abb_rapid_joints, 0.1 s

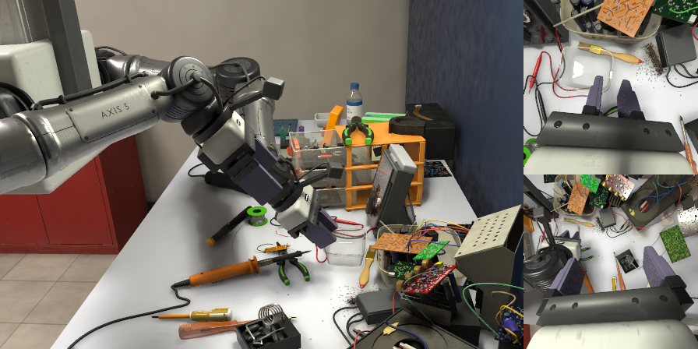R joints 106 64 -96 123 71 -69 -127, 526 -280 1037, 61 11 -79, 17 -98 0, 94. L joints 87 -5 -107 74 51 -76 -98, 607 -110 844, 62 10 -77, -8 -98 -19, 26. Torso joints 243. Base. Camera 633 -940 1322, -15 91 -39, 99 14 -7
T_ROB_R: MoveAbsJ [105.7,64.4,-95.9,122.6,70.8,-68.5,-126.9], vmax, fine, tool0;
T_ROB_R: g_MoveTo 93.8;
T_ROB_L: MoveAbsJ [87.2,-5.0,-107.5,73.9,51.4,-75.6,-97.9], vmax, fine, tool0;
T_ROB_L: g_MoveTo 25.9;
Set_torso [242.7];
Set_base [0.0,0.0,0.0];

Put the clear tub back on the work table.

T_ROB_R: MoveAbsJ [105.6,64.4,-95.9,122.6,70.7,-68.5,-126.9], vmax, fine, tool0;
T_ROB_R: g_MoveTo 94.0;
T_ROB_L: MoveAbsJ [91.2,-1.8,-104.9,82.5,53.9,-77.3,-94.4], vmax, fine, tool0;
T_ROB_L: g_MoveTo 65.9;
